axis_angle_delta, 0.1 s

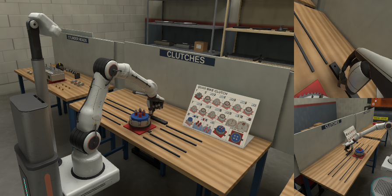R 685 190 31, 2 1 -100, 88 48 3, 0, tips 25 51 154, 26 79 157, 9 63 89, -14 60 80, -31 59 72. Base. Camera -380 -932 755, 62 69 -36, 75 -66 2

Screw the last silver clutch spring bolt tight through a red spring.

position: -0.7 -0.3 4.0; rotation: -0.31 -0.16 -0.94 0.2; gripper: 0.0; thumb: 0.1 0.7 -0.3; index: 0.2 -0.8 -0.4; middle: 0.0 0.1 -0.1; ring: 0.0 0.1 0.0; little: 0.1 0.0 0.0
base: 0.0 0.0 0.0
